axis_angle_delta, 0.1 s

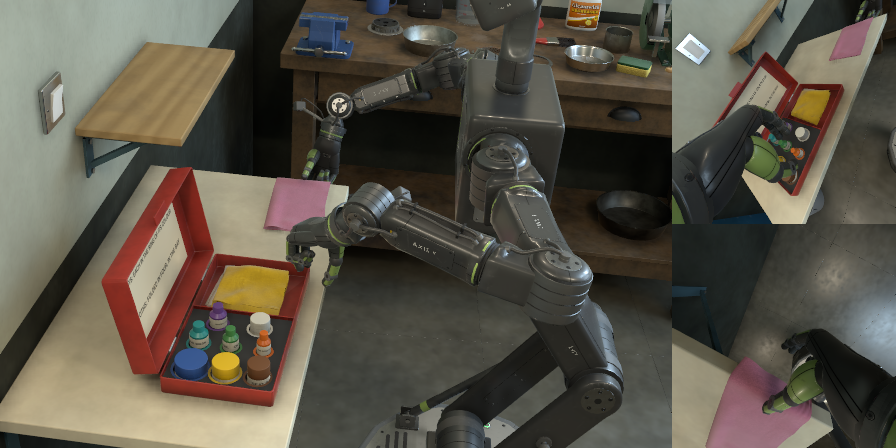R 442 -363 808, 25 88 -41, 4 -43 -90, 89, tips 15 -6 125, 24 97 126, 6 98 126, -10 40 66, -21 39 59. L 338 338 1054, 8 -5 -100, -78 62 -9, 40, tips 15 -19 124, 23 -74 125, 6 -75 125, -10 -40 66, -21 -39 60. Base. Camera 210 1626 1965, 6 -84 -53, -99 -10 5

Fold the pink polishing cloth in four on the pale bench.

right position: 0.0 0.1 0.7; rotation: 1.00 0.06 0.00 1.6; gripper: 8.8; thumb: 0.0 -0.2 0.0; index: 0.0 -0.2 -0.1; middle: 0.0 -0.4 0.0; ring: 0.0 0.0 0.1; little: 0.0 0.0 0.0
left position: 0.0 0.0 0.0; gripper: 4.0; thumb: 0.0 0.0 0.0; index: 0.0 0.1 0.0; middle: 0.0 0.0 0.1; ring: 0.0 0.0 0.0; little: 0.0 0.0 0.0
base: 0.0 0.0 0.0
